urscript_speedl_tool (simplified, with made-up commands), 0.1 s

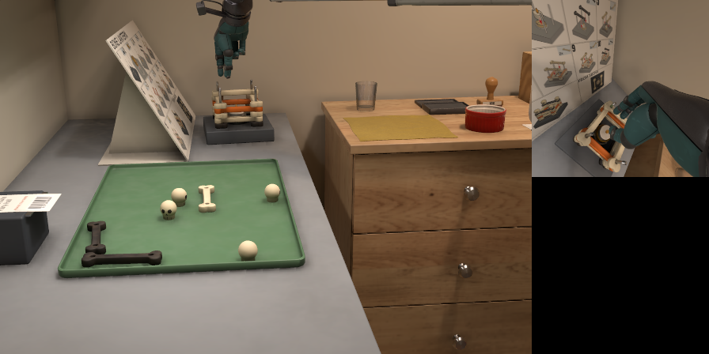R -101 272 1625, 0 100 -6, -27 6 96, 22, tips 15 29 122, 23 66 123, 6 66 123, -9 31 77, -18 31 69. Base. Camera 431, -1 31 95, 100 2 0

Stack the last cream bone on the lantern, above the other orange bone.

speedl(in_tool([0.111, -0.248, 0.018, -0.01, -0.05, -0.76]), a=5)
rq_move(195)
set_thumb([0.000, 0.000, 0.000])
set_index([0.000, 0.000, 0.000])
set_middle([0.000, 0.000, 0.000])
set_ring([0.000, 0.000, 0.000])
set_little([-0.008, 0.005, 0.009])
set_base([0.000, 0.000, 0.00])
